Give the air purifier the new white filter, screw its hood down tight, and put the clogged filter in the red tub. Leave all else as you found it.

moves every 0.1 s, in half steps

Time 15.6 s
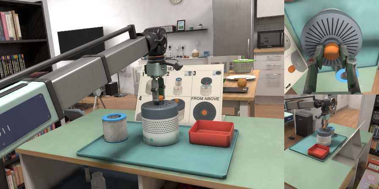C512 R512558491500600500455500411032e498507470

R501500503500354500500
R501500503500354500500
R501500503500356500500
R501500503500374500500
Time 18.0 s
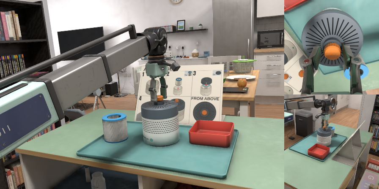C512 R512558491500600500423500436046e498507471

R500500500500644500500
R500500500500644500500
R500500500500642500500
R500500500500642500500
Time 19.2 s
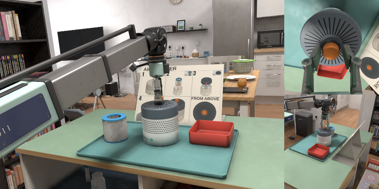C512 R512558491500600500524500597046e498507471

R500500500500606500500
R500500500500560500500
hold
R500500500500506500460
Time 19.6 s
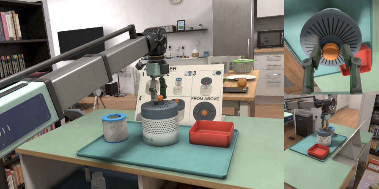C512 R512558491500600499565500576046e498507471

R500500500500502500460
R500500500500500500460
hold
hold
hold
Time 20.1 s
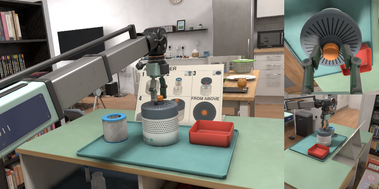C512 R512558491500600499566500576044e498507471

R500500500500500500460
R502500501503500499490
R502500501501498498490
R502500501500462500490
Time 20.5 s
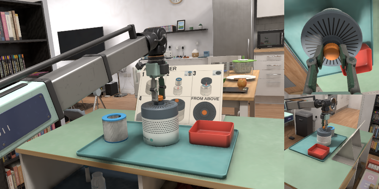C512 R512558491500600500565500576032e498507471

R502500501500418500500
R502500501500380500500
R502500501500364500500
R502500501500358500500
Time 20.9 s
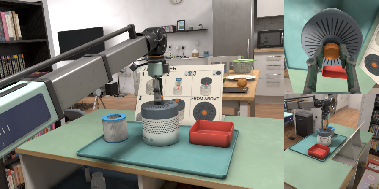C512 R512558491500600500514500599032e498507471

R501500503500356500500
R501500503502356501500
R501500503502356501500
R503500502500356500500
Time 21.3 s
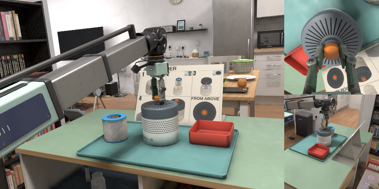C512 R512558491500600500436500577032e498507471

R503500502500356500500
R501500503500356500500
R501500503500356500500
R501500503500356500500
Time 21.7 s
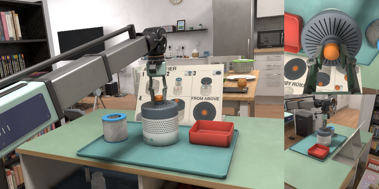C512 R512558491500600500400500504032e498507471

R501500503500356500500
R501500503500356500500
R501500503500356500500
R501500503500356500500
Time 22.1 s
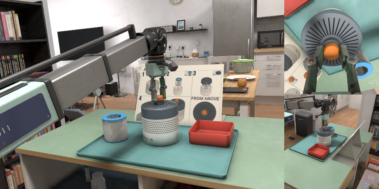C512 R512558491500600500430500429032e498507470

R501500503500356500500
R501500503500356500500
R501500503500356500500
R501500503500356500500
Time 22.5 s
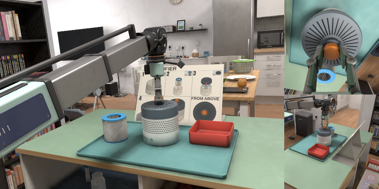C512 R512558491500600500506500400032e498506470

R501500503500360500500
R501500503500394500500
R501500503500438500500
hold
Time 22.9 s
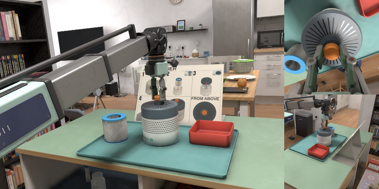C512 R512558491500600500565500424032e498506470

hold
hold
hold
R501500503500500500514
hold
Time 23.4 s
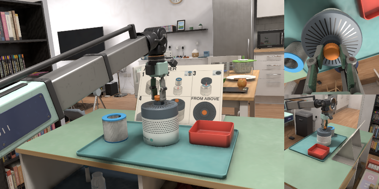C512 R512558491500600500567500426032e498506470

hold
hold
hold
hold
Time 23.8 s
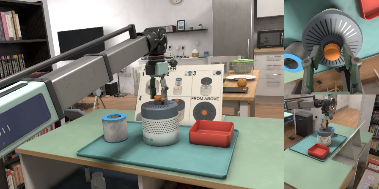C512 R512557491500600500567500426046e498506471

R501500498500516500500
R501500498500560500500
R500500500500602500500
R500500500500630500500
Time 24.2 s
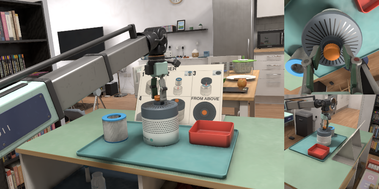C512 R512557491500600500544500410046e499506471

R500500500500638500500
R500500500500642500500
R500500500500642500500
R500500500500642500500
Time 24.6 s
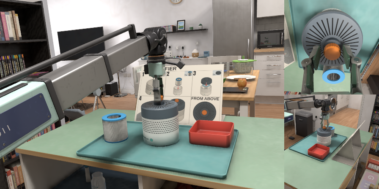C512 R512558491500600500465500406046e498506470

R500500500500642500500
R500500500500642500500
R500500500500642500500
R500500500500642500500
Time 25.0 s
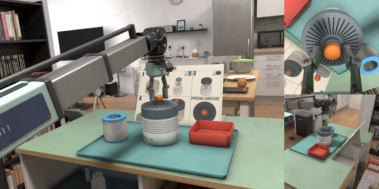C512 R512558491500600500407500463046e498506471

R500500500500642500500
R500500500500642500500
R500500500502642501500
R500500500502642501500
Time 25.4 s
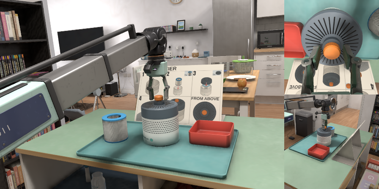C512 R512558491501600500410500544046e498506471

R500500500500644500500
R500500500500644500500
R500500500500642500500
R500500500500642500500
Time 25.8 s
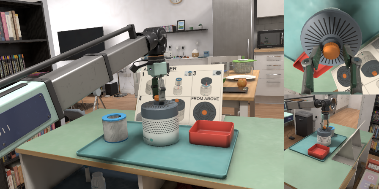C512 R512558491501600500473500596046e498506471

R500500500500642500500
R500500500500642500500
R500500500502626501500
R500500500502582501500
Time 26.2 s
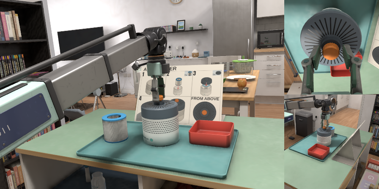C512 R512558491500600500551500586046e498506471

R500500500500540500500
hold
R500500500500504500460
R500500500500500500460
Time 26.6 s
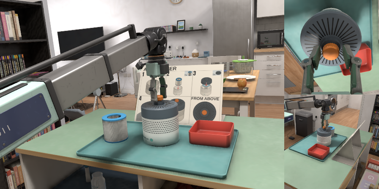C512 R512558491500600500566500575046e498506471

R500500500500500500460
R500500500500500500463
hold
hold
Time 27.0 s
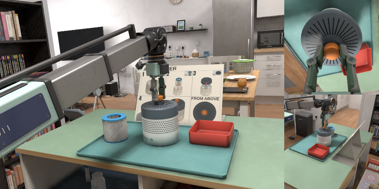C512 R512557491500600500566500575032e498506471

R502500501500482500500
R502500501500438500500
R502500501500396500500
R502500501500370500500
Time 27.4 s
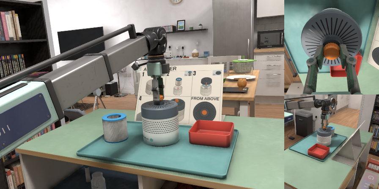C512 R512557491500600500533500594032e498506471

R501500503500360500500
R501500503500358500500
R501500503500356500500
R502500501500356500500
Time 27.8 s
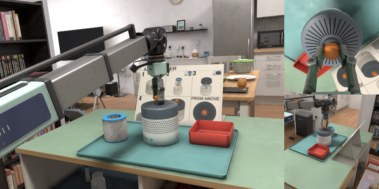C512 R512557491500600500453500588032e498506471

R502500501500356500500
R502500501500356500500
R501500503500358500500
R501500503500358500500
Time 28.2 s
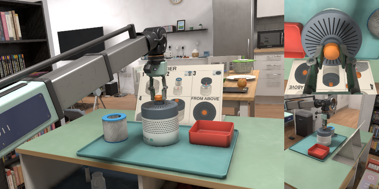C512 R512557491500600500403500524032e498506471

R501500503500358500500
R501500503500356500500
R501500503500356500500
R501500503500358500500
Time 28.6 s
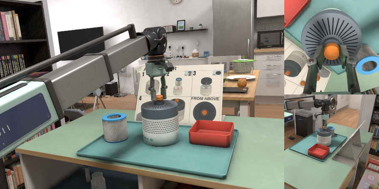C512 R512557491500600500417500444032e498506471

R501498503500358500500
R501498503500358500500
R501498503500358500500
R501498503500358500500
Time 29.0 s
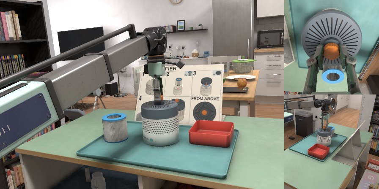C512 R512557491500600500485500401032e498506470

R501496503500356500500
R501496503500356500500
R501496503500374500500
R502496501500418500500
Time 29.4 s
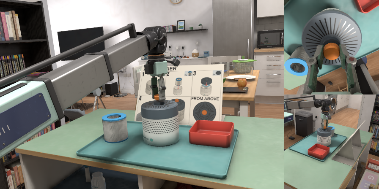C512 R512557491500600500560500420032e498506471

R502498501500460500500
hold
hold
hold
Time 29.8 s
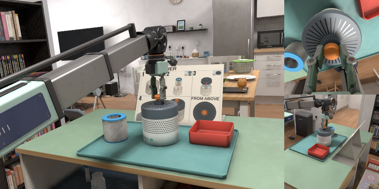C512 R512557491500600500568500426032e498506471

R498468499500520500500
R494438494500540500500
R481424474500562500500
R464436452500576500500
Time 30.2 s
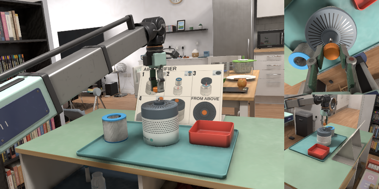C512 R510547489500600500548500412032e498499470

R450460433500588500500
R445480425500592500500
R445504425500594500500
R451522431500596500500
